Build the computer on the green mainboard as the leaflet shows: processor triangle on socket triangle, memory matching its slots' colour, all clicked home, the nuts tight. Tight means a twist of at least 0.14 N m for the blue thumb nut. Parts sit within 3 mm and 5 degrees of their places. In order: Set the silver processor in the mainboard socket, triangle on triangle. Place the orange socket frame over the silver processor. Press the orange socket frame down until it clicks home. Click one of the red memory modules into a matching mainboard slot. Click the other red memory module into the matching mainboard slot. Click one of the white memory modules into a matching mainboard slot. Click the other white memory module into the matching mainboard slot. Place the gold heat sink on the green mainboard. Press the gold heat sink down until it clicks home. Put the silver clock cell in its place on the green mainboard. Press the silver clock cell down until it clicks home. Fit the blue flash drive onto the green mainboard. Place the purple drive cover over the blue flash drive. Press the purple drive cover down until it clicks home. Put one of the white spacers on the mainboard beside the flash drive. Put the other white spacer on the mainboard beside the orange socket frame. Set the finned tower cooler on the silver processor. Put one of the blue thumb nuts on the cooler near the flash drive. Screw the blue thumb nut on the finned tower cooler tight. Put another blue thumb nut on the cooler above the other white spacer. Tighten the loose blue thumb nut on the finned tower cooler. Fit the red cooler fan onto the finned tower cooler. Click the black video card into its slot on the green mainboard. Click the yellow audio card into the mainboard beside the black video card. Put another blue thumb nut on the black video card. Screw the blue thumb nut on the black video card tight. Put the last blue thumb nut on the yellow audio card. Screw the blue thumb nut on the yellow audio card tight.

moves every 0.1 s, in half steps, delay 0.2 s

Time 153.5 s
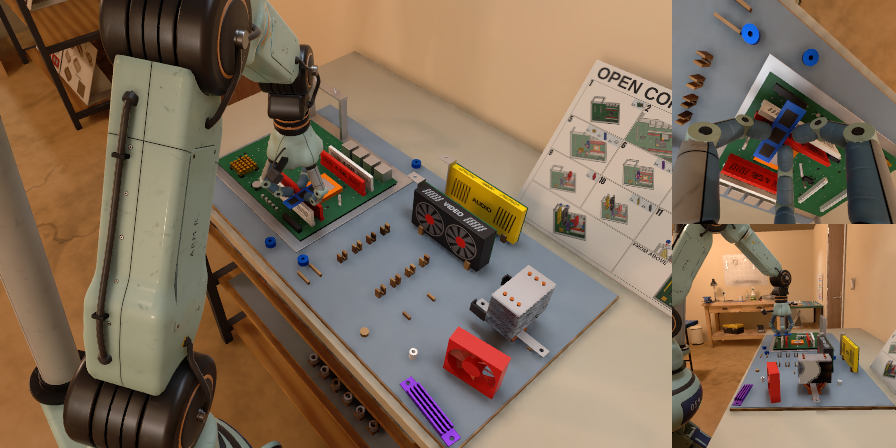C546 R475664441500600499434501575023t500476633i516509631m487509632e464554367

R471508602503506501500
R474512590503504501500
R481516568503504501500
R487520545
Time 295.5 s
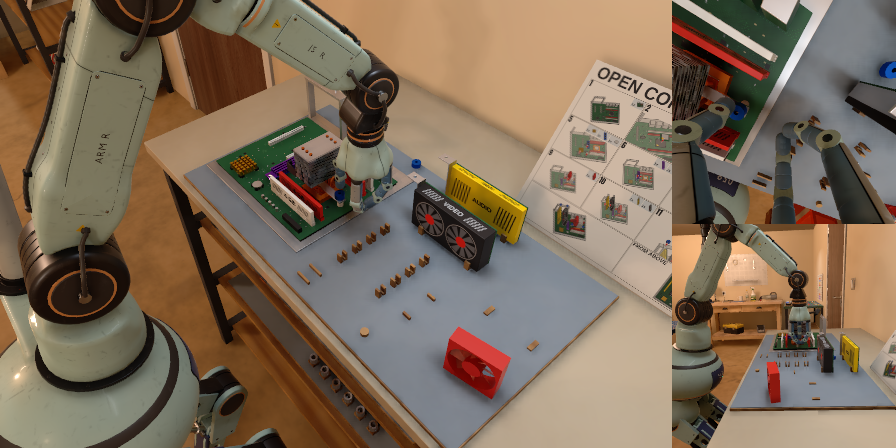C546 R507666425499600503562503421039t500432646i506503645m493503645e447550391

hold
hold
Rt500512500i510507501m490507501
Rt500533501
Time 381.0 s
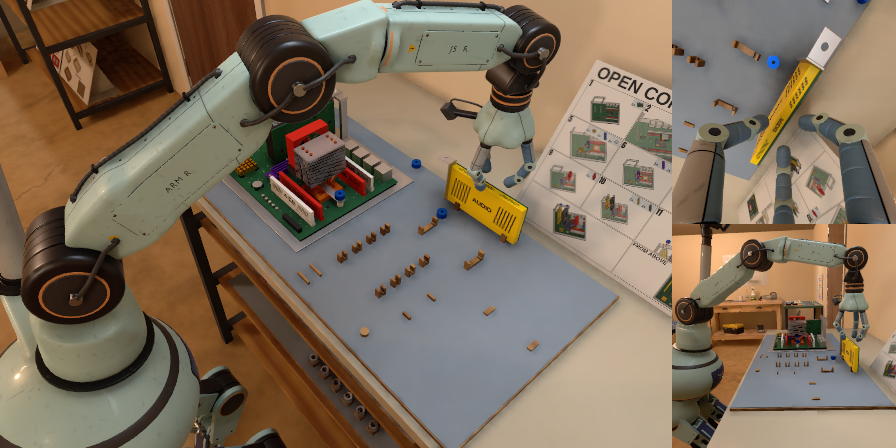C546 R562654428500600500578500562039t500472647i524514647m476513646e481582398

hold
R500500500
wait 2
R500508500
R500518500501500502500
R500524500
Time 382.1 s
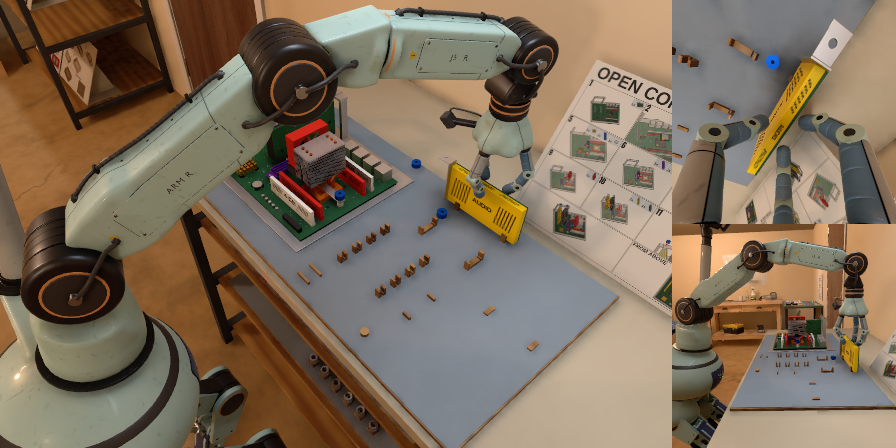C546 R562659428500600500578500562039t500472647i524514647m476513646e481583398

R500502500
hold
R500500500
Rt500505500i496498500m503499501
hold
Rt500505500i496498500m504498500
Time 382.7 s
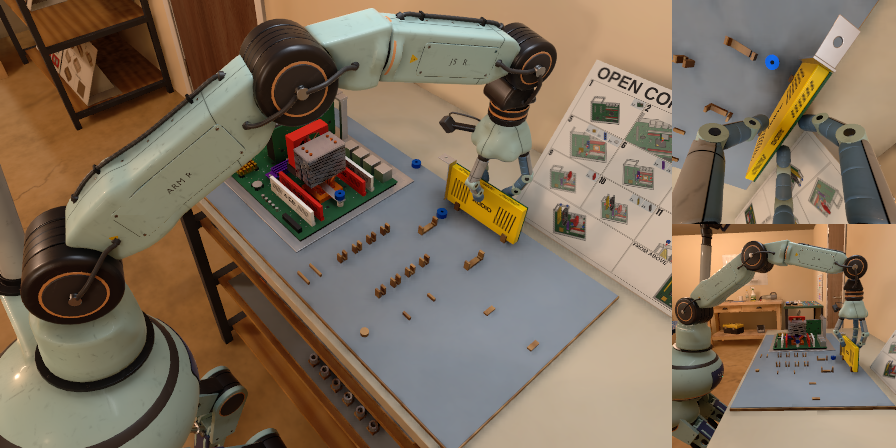C546 R562660428500600500578500562039t500472647i524514647m476513646e482583398

Rt500505500i496497500m505497500
Rt500505500i496497500m505497500
Rt500505500i496497500m505497500
Rt500505500i495498500m505497500
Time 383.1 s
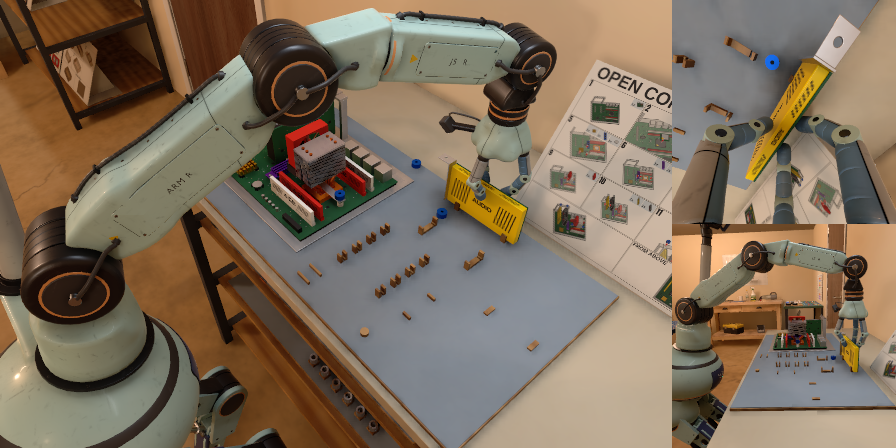C546 R562660428500600500578500562026t500480647i518510647m481511647e482583398

Rt500500499i498499500m505497500
Rt500499500i500500499m505497500
Rm506496499
Ri501500500m506496499
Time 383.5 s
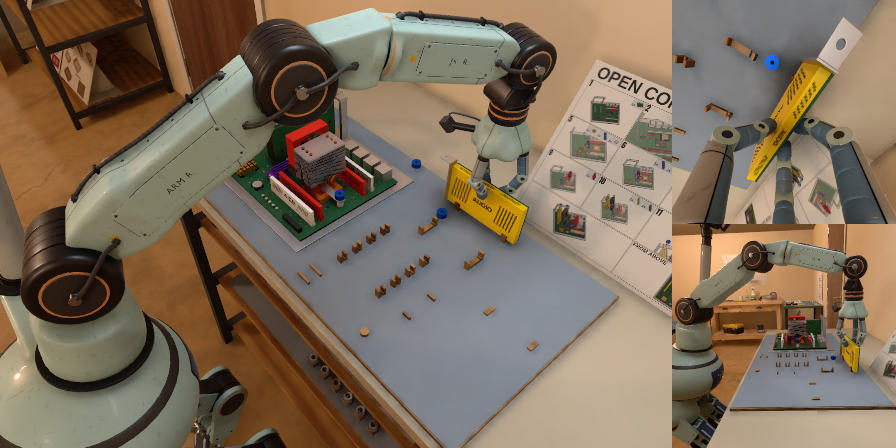C546 R562660428500600500578500562021t500481647i516510647m485509648e482583398

Rm506496499
Rm506496499
Rm506496499
Rm507495499
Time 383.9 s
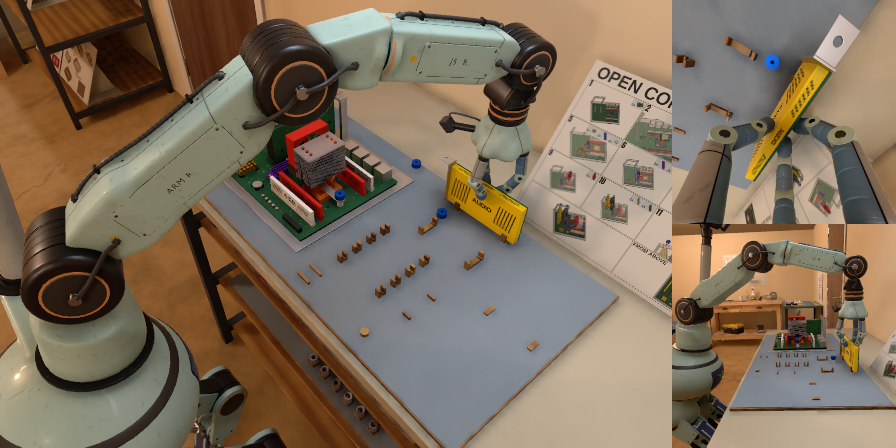C546 R562660428500600500578500562019t500479647i517510647m489507648e482583398

Rt500510496i490494495m511492493
Rt500518492i481489489m519487485
Rt500524487i475486483m525483477
Ri482488487m521483480
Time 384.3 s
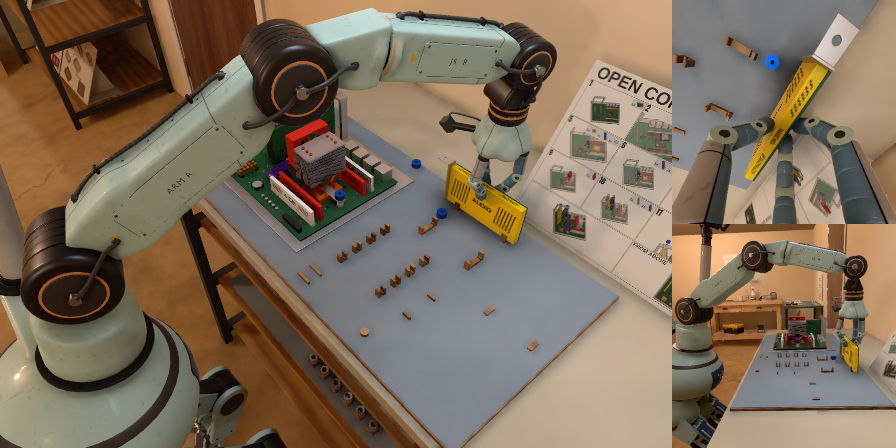C546 R562660428500600500578500562012t500480647i512507645m495506647e482583398

Rt500523487i484488488m521483481
Rt500523488
Rm520482481
hold
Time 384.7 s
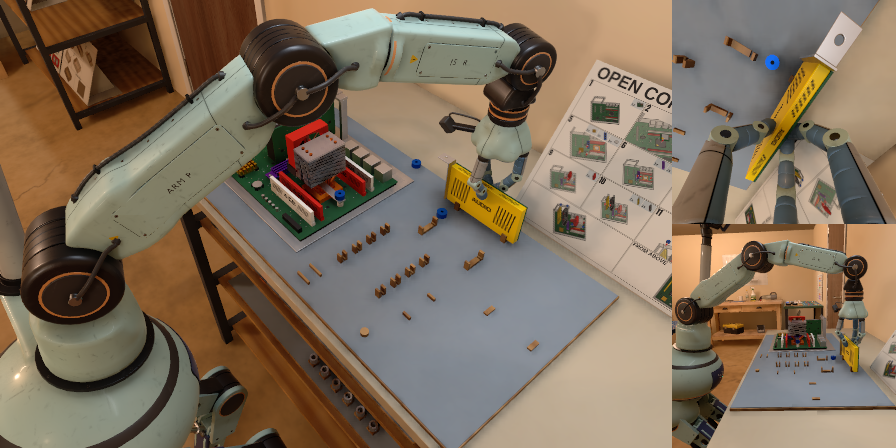C546 R562660428500600500579500562007t500482646i508506643m497506645e482583398

R500496500
R500482500
R500466500
R498456501
R495452503500502500500i482488487m518481482
R478450514500510500500
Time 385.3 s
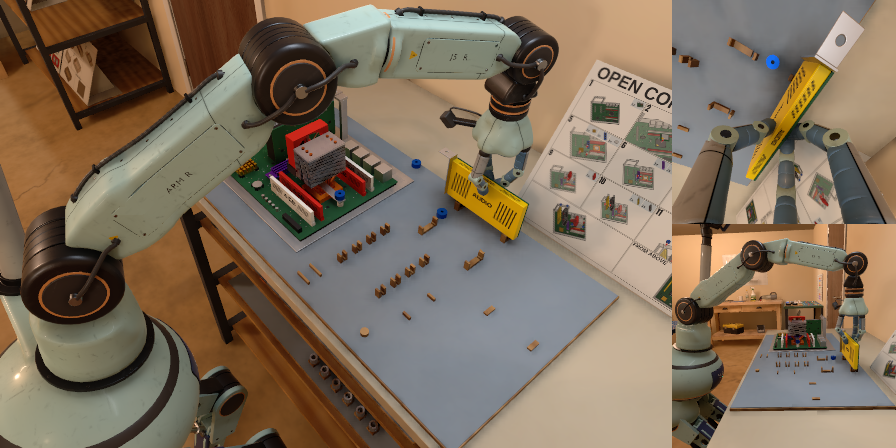C546 R562654428500600500579500562007t500482646i508506643m497506645e481582397

R456448529500520500500
R429450545500532500500
R411452559500540500500
R402450563500544500500
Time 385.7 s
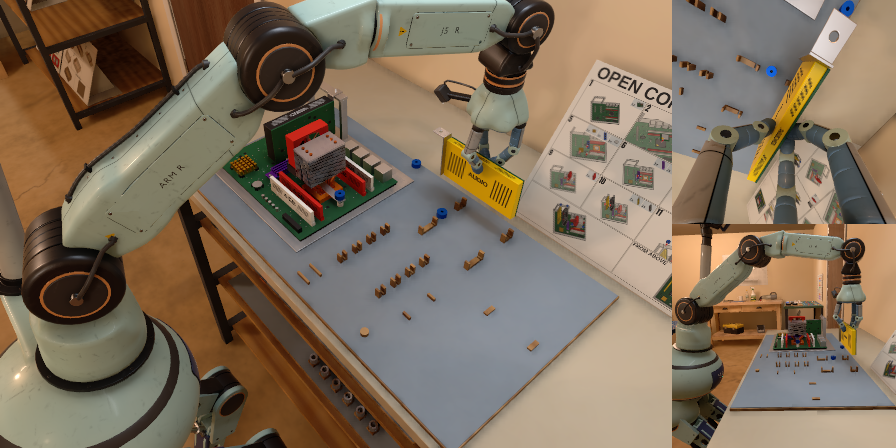C546 R555645432500600500585500553007t500481646i508506643m497506645e473573399

R402452563499546503500
R402454563499546503500
R403456565501546502500t500523487m517480483
R402458563501544502500
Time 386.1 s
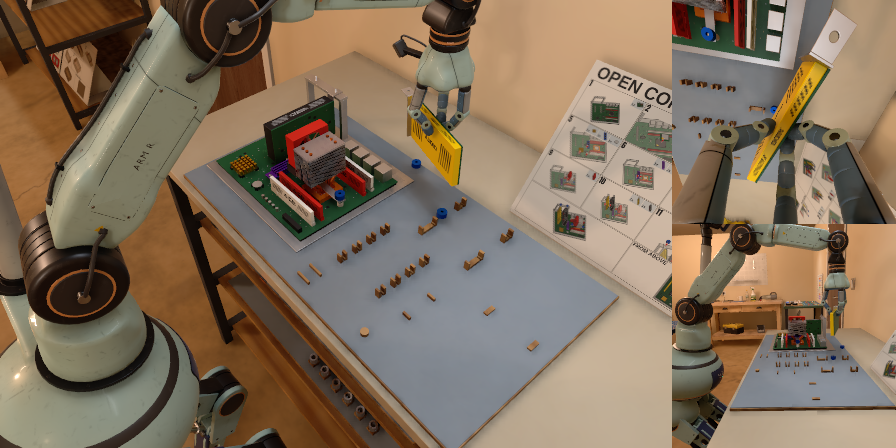C546 R531633448501600499598500517007t500481646i508506643m497506645e458561401

R400462564501544502500
R402468563501546502500
R407474563501546502500
R403482565501546502500
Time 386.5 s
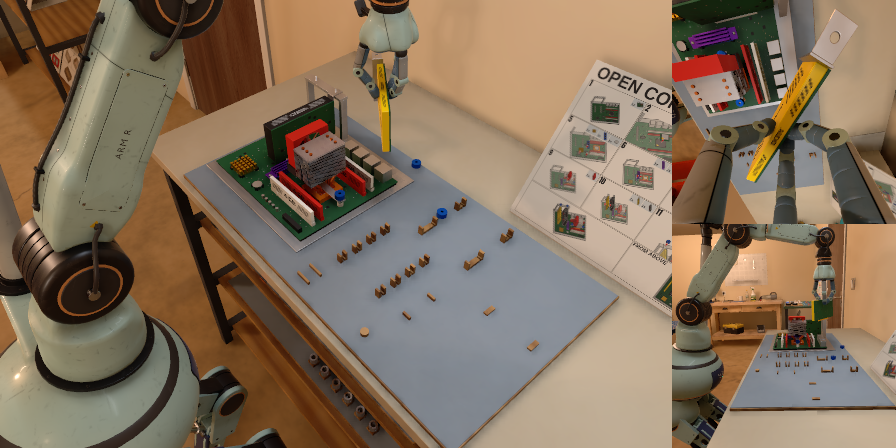C546 R512626460501600500599499488007t500481646i508506643m497506645e447554402

R400492564501546502500
R404506562501544502500
R405520564501544502500
R406536562501544502500
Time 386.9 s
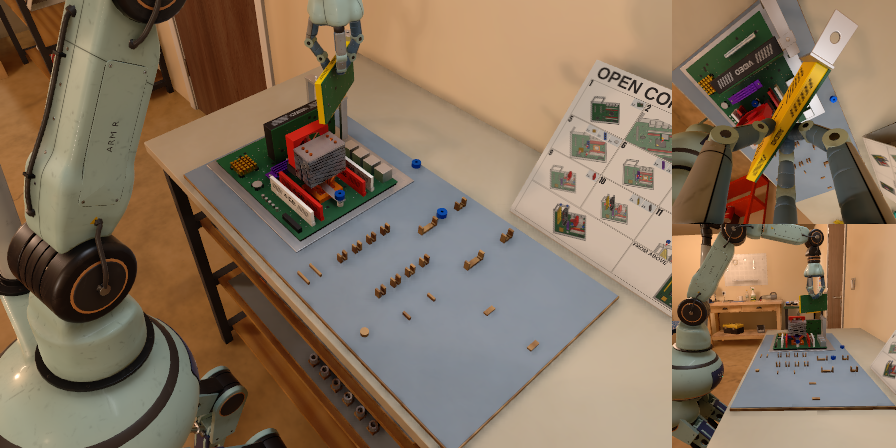C546 R488623476501600499587499451007t500481646i508506643m497506645e439552405

R411548559501542502500t500524487m516479484
R426560549501536502500
R443570538501526502500
R466574522503516501500
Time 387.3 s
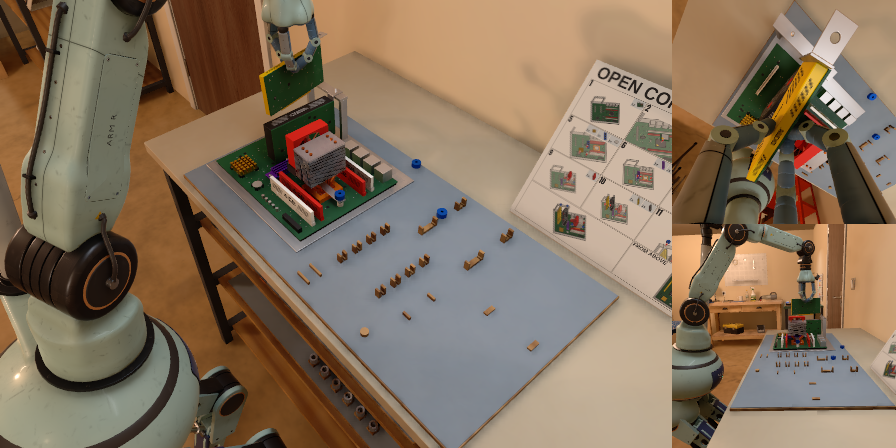C546 R471632488500600499570499429007t500481646i508506643m497506646e435554411

R485572510503508501500
R496556502
R500536500
R502518499
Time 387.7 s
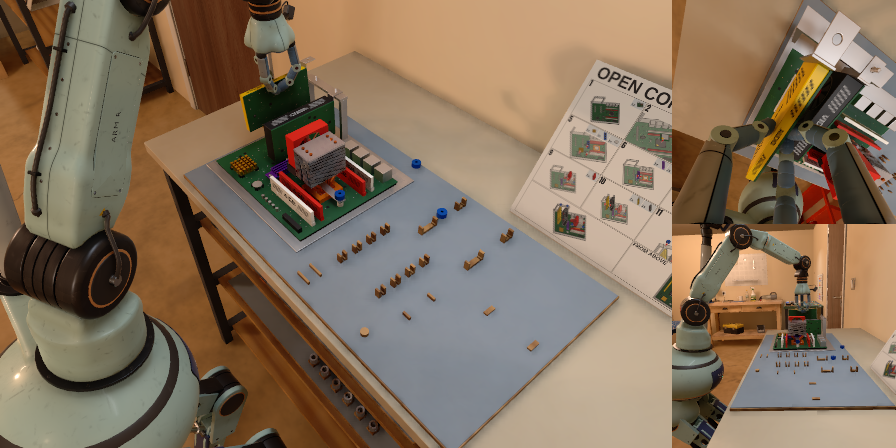C546 R464648492500600500562500422007t500481646i508506643m497506646e435557415

hold
R499500498
hold
hold
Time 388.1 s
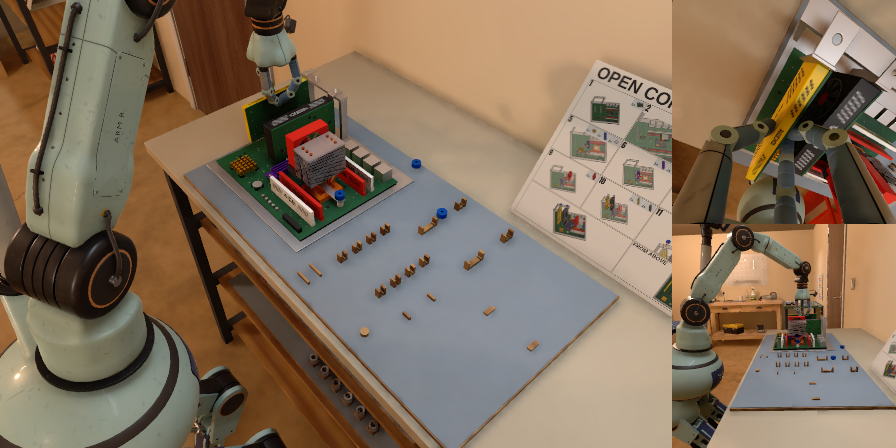C546 R464651492500600500562500422007t500481646i508506643m497506646e435557416

hold
hold
R504470503t500524486m515479484
R507442505
R511430508501502502500
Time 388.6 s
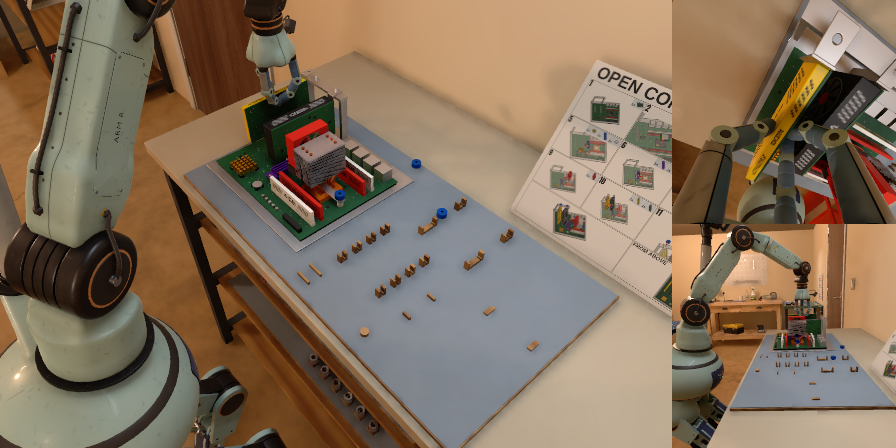C546 R465649492500600500562500422007t500481646i508506643m497506646e435557415

R513434509502502504500
R513450509
R507476505
R502510504
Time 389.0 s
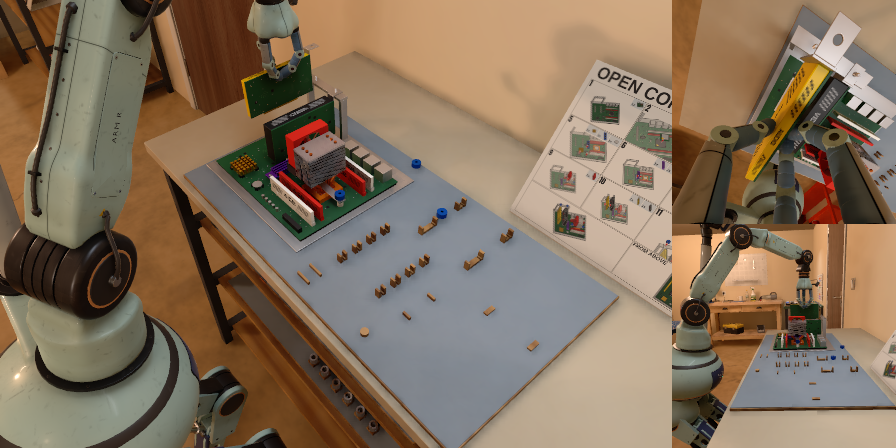C546 R467635494498600501561502421007t500481646i507506643m497506646e435556414

R501538502
R500558500
R499566498i483489487m514478484
R500556500
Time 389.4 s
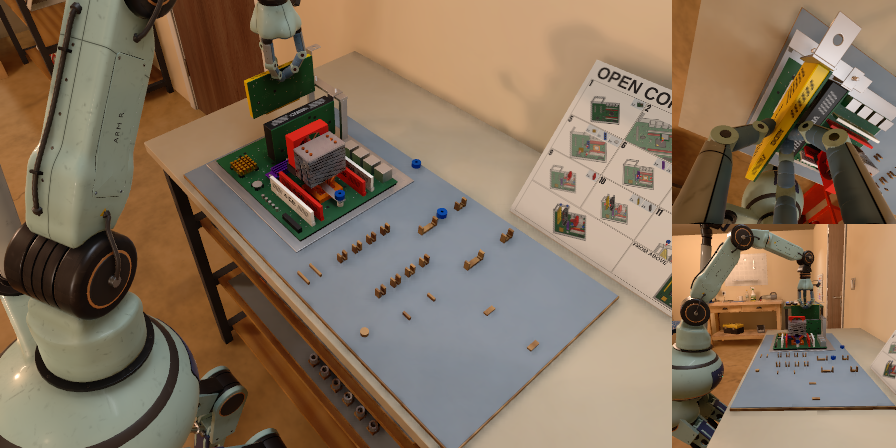C546 R467642494498600501561502421007t500481646i507506643m497506646e436557416

R500540500
R500520500
hold
hold
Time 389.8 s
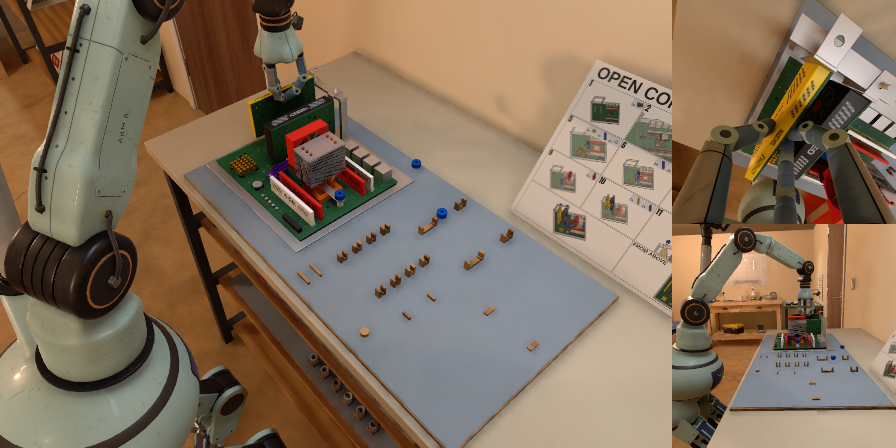C546 R467651494498600501561502421007t500481646i507506643m496505646e437559418

R500500500
hold
Rt501525486i483488487m514478485
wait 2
R500502500
R500506500500498500500
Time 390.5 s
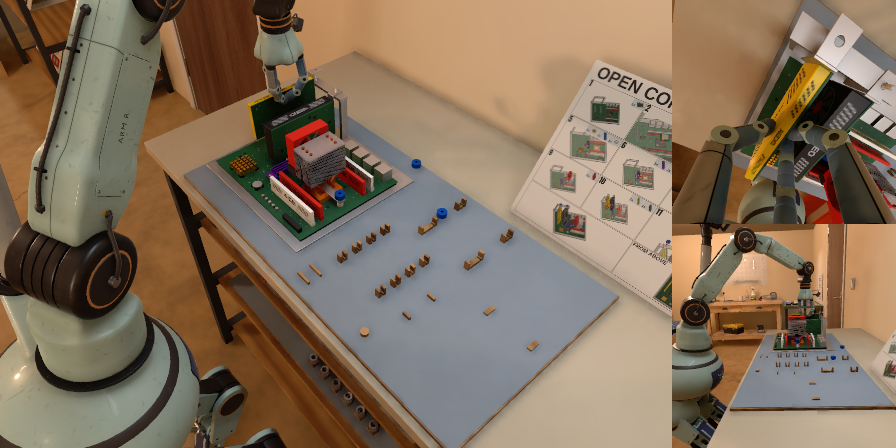C546 R467651494498600501561502421007t500481646i507506643m496505646e437559418

R502508499
R502508499
R499508498
R499508498m513478485
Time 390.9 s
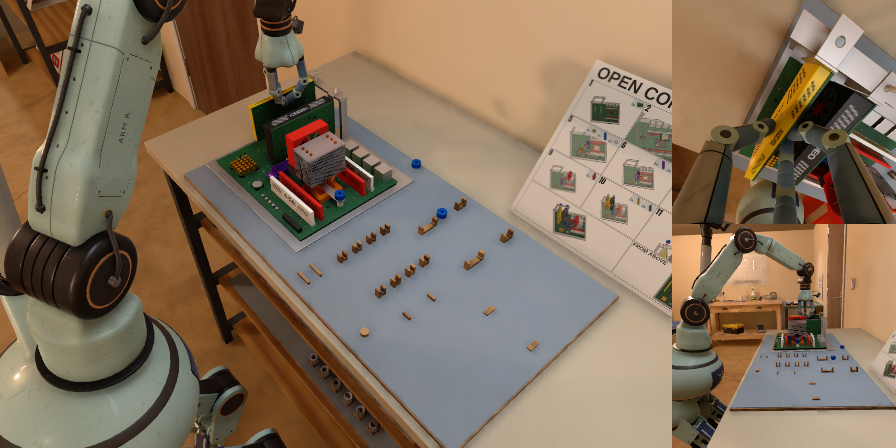C546 R468653494498600501562502422007t500481646i507506643m496505646e437559418

R500506500
R500504500
R500504500
R500504500
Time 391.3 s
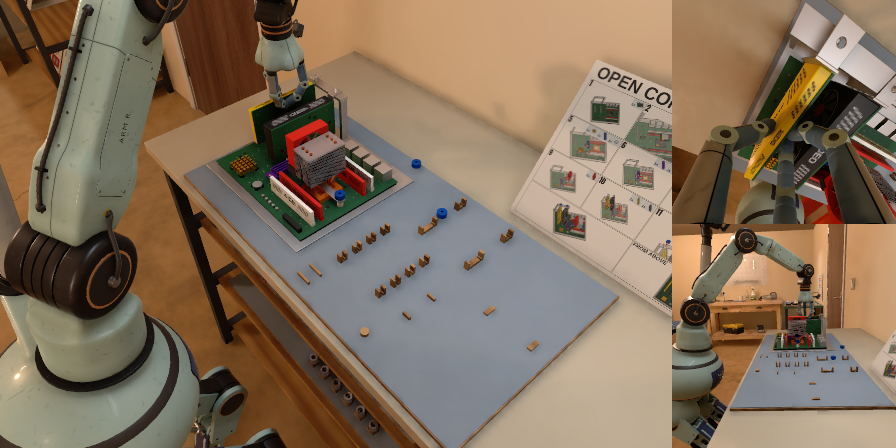C546 R467655494498600501562502422007t500481646i507506643m496505646e438560418

hold
hold
Rm513478486
R500498500
R497498499501498502500
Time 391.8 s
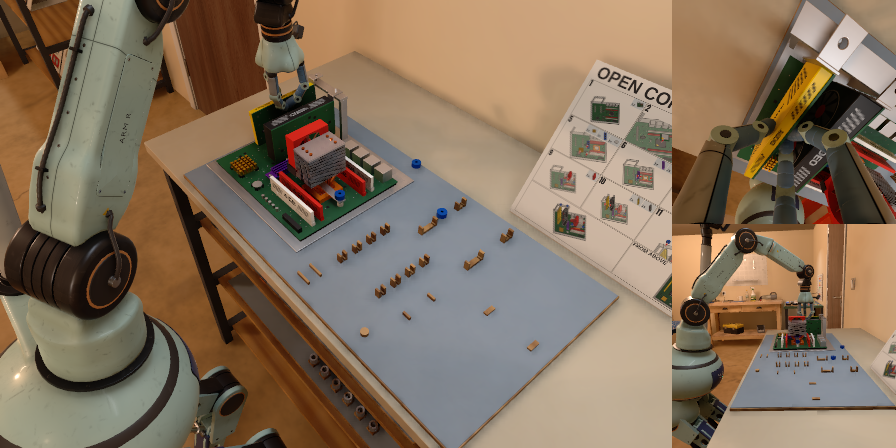C546 R467655494498600501562502422007t500481646i507506643m496505646e438560419

R496498497501496502500
R496500497500496500500
hold
hold
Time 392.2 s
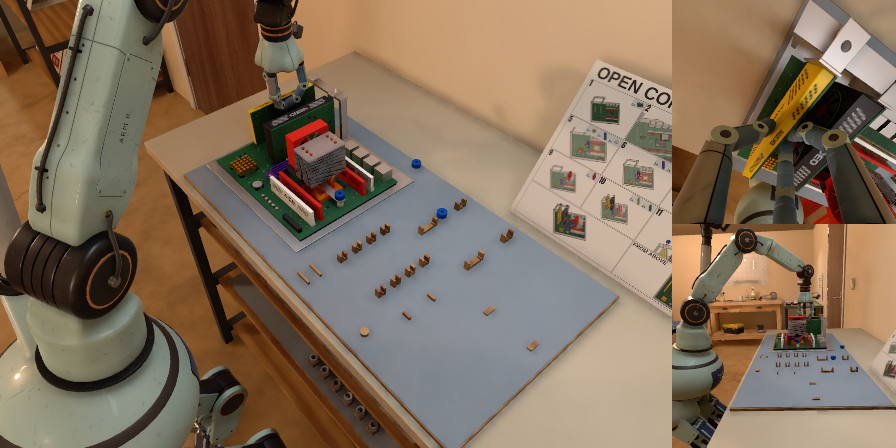C546 R467655494498600501563503423007t500481646i506506642m495505646e437559418

R500502500
hold
hold
R500500500
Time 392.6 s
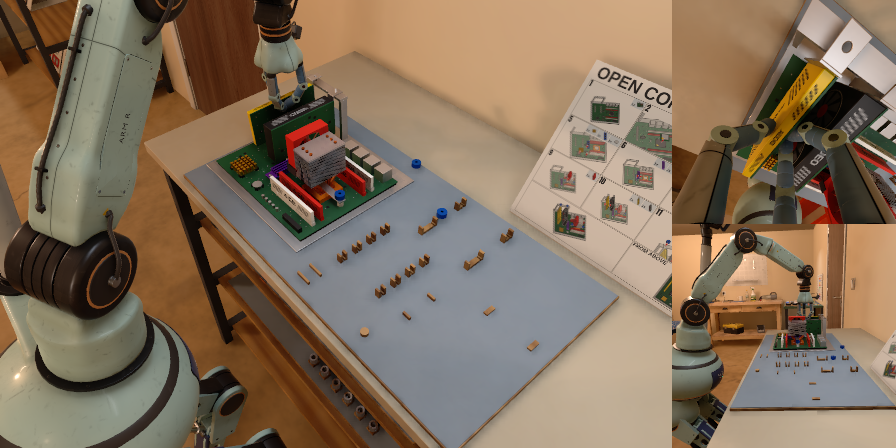C546 R467655494498600501564502423007t500481646i506506642m495505646e437560418

R500498500
R499498498500496500500
R501498497500494500500
R501500497500496500500
R500500500500498500500i485487487m513479486
R500502500
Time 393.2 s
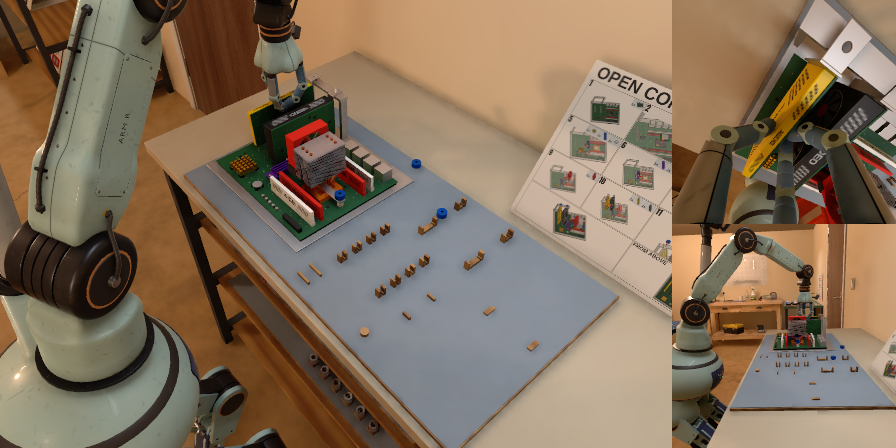C546 R467655493498600501566502425007t500481646i506506642m495505646e437559418

R500502500
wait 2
R500502500
R501502502501500497500
R501502502503500496500
hold
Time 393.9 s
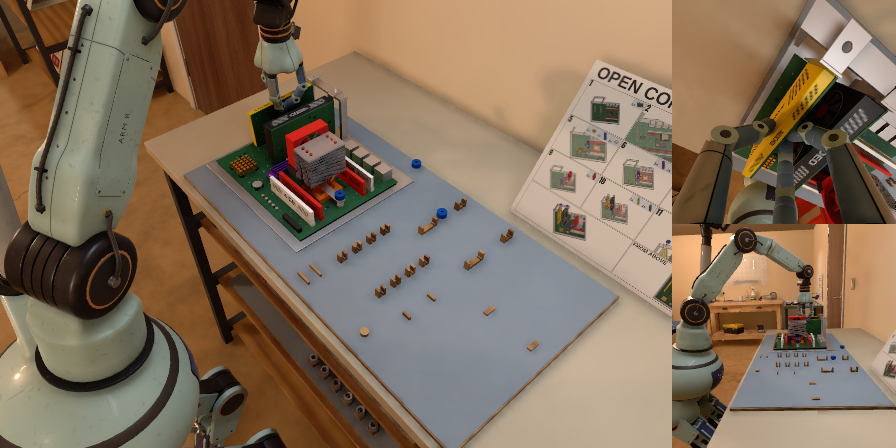C546 R467655493498600501566502425007t500481646i506506642m495505646e437559418

R500504500498500501500
R499504498496500505500i485486487m514480487
R499504498496500506500
R499504498497500504500
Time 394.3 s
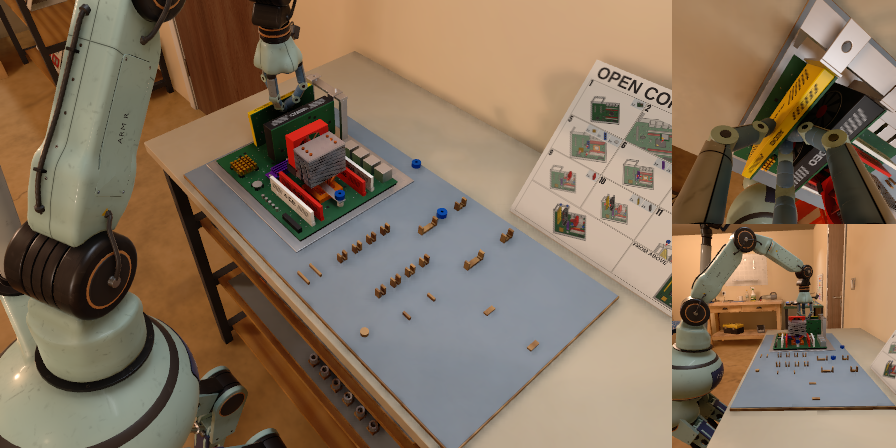C546 R467655493498600501566502425007t500481646i506506642m495505646e438560418

R500504500499500498500
R501504502504500494500
R501504502504500495500
R501504502503500496500
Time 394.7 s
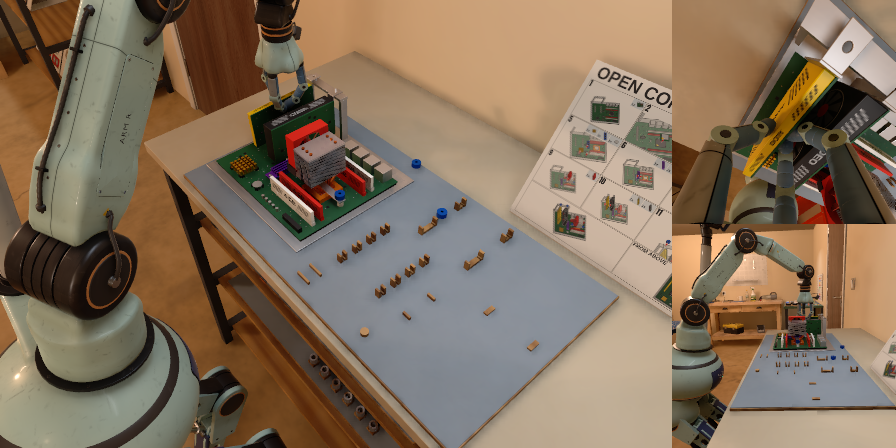C546 R467655493498600501566502425007t500481646i506506642m495505647e437559418

R501504502498500501500
R500504500496500505500
R499506498496500506500
R499506498497500504500
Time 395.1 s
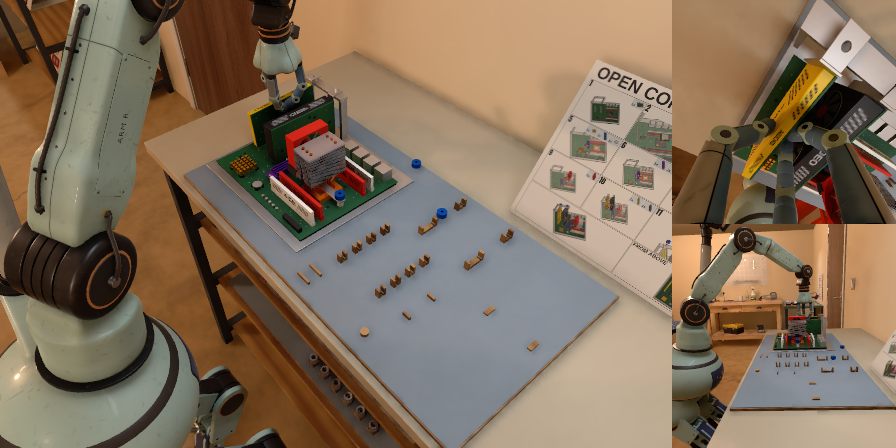C546 R467655493498600501566502425007t500481646i506506642m495505647e438560418

R500506500499500498500
R501506502502500495500
R501506502504500495500i486485487m514481487
R503506501503500496500
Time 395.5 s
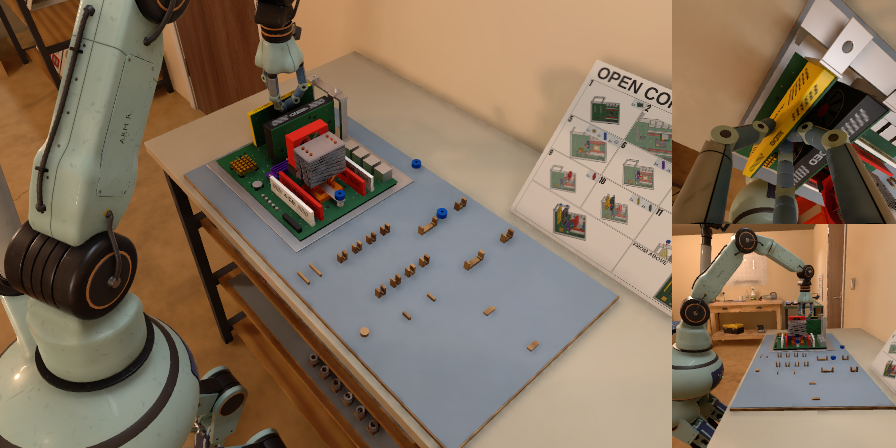C546 R467655493498600501566502425007t500481646i506506642m495505647e437560418

R503506501498500501500
R500506500496500505500
hold
R500508500500500500500
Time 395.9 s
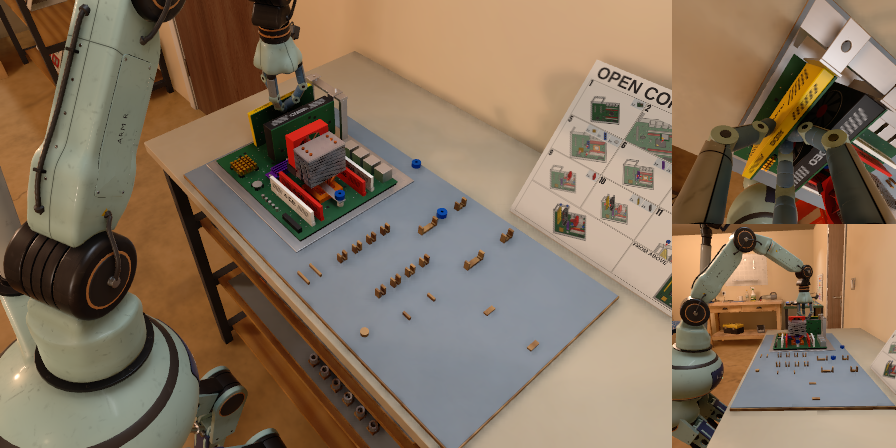C546 R467655493497600501566502425007t500481646i506506642m495505647e438560418

hold
hold
hold
R500510500
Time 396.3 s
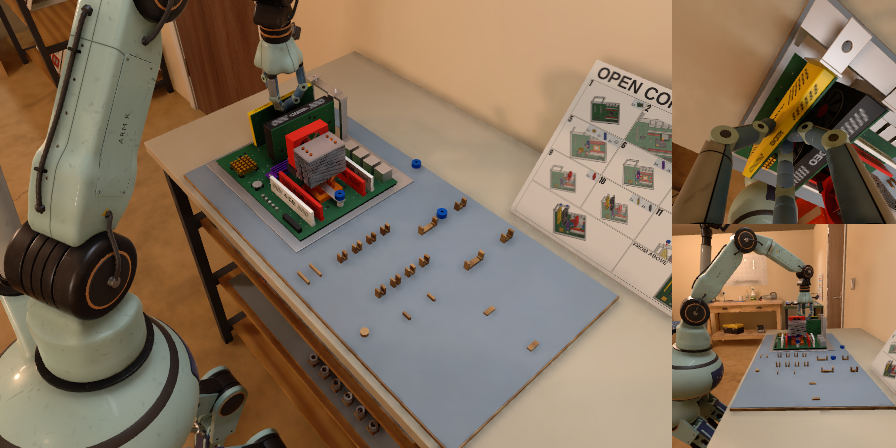C546 R467655493497600501566503425007t500481646i506506642m495505647e438559418

R500514500
R500518500
R500522500
R500524500t500523488i485488488m524484479
R500528500
R501532502
R501534502
